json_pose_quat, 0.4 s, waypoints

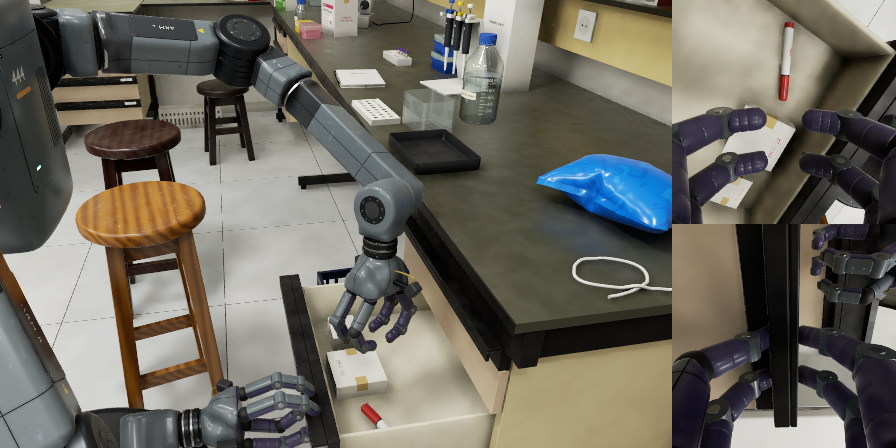R 469 -115 112, 100 0 1, -1 0 100, 15, tips 22 -15 174, 22 20 174, -22 19 174, -22 -12 174. L 599 -23 161, -7 -13 -99, -87 -48 13, 29, tips 22 24 156, 22 -24 156, -22 -24 156, -22 24 155. Camera 377 -772 830, 18 86 -48, 98 -20 1
{"right": {"position": [0.469, -0.115, 0.112], "rotation": [0.501, 0.497, 0.500, 0.502], "gripper": 0.015, "thumb": [0.022, -0.015, 0.174], "index": [0.022, 0.020, 0.174], "middle": [-0.022, 0.019, 0.174], "ring": [-0.022, -0.012, 0.174]}, "left": {"position": [0.599, -0.023, 0.161], "rotation": [0.075, 0.861, -0.502, 0.004], "gripper": 0.029, "thumb": [0.022, 0.024, 0.156], "index": [0.022, -0.024, 0.156], "middle": [-0.022, -0.024, 0.156], "ring": [-0.022, 0.024, 0.155]}}

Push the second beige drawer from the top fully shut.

{"right": {"position": [0.531, -0.114, 0.112], "rotation": [0.500, 0.501, 0.501, 0.499], "gripper": 0.001, "thumb": [0.022, 0.011, 0.160], "index": [0.022, -0.020, 0.153], "middle": [-0.022, -0.018, 0.154], "ring": [-0.022, 0.022, 0.155]}, "left": {"position": [0.591, 0.033, 0.239], "rotation": [0.078, 0.861, -0.502, -0.004]}}
